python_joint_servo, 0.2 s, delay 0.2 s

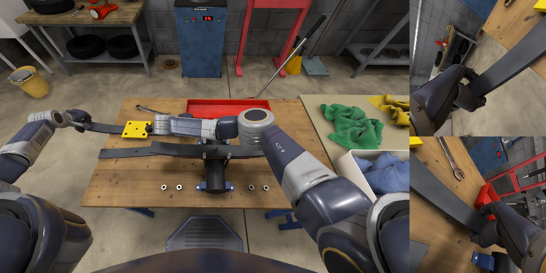R joints -19 69 -94 48 33 -81 76, 555 84 28, 2 -34 -94, 100 -3 3, 32, tips 16 23 124, 24 73 125, 6 67 124, -10 42 56, -22 42 51. L joints 67 68 -91 45 74 -31 -28, 576 606 29, 5 33 -94, -100 5 -4, 35, tips 16 -21 124, 23 -73 125, 6 -69 125, -10 -43 56, -22 -42 51. Torso joints 595. Base. Head 0 56. Camera 107 4 644, 55 0 -83, 0 -100 0
right.servo_j([-0.333, 1.204, -1.644, 0.839, 0.572, -1.412, 1.318])
right.gripper.move(0.032)
right.move_thumb(0.016, 0.023, 0.124)
right.move_index(0.024, 0.073, 0.125)
right.move_middle(0.006, 0.067, 0.124)
right.move_ring(-0.010, 0.042, 0.056)
right.move_little(-0.022, 0.042, 0.051)
left.servo_j([1.176, 1.195, -1.597, 0.793, 1.298, -0.534, -0.492])
left.gripper.move(0.035)
left.move_thumb(0.016, -0.021, 0.124)
left.move_index(0.023, -0.073, 0.125)
left.move_middle(0.006, -0.069, 0.125)
left.move_ring(-0.010, -0.043, 0.056)
left.move_little(-0.022, -0.042, 0.051)
torso.move(0.595)
base.move(0.000, 0.000, 0.000)
head.move(0.002, 0.978)

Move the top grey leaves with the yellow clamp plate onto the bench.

right.servo_j([-0.337, 1.210, -1.641, 0.839, 0.573, -1.414, 1.315])
right.gripper.move(0.067)
right.move_thumb(0.015, 0.004, 0.123)
right.move_index(0.023, 0.092, 0.125)
right.move_middle(0.006, 0.090, 0.125)
right.move_ring(-0.010, 0.041, 0.060)
right.move_little(-0.022, 0.041, 0.054)
left.servo_j([1.175, 1.198, -1.595, 0.795, 1.301, -0.535, -0.494])
left.gripper.move(0.066)
left.move_thumb(0.015, -0.005, 0.124)
left.move_index(0.024, -0.088, 0.125)
left.move_middle(0.006, -0.090, 0.124)
left.move_ring(-0.010, -0.042, 0.060)
left.move_little(-0.022, -0.041, 0.054)
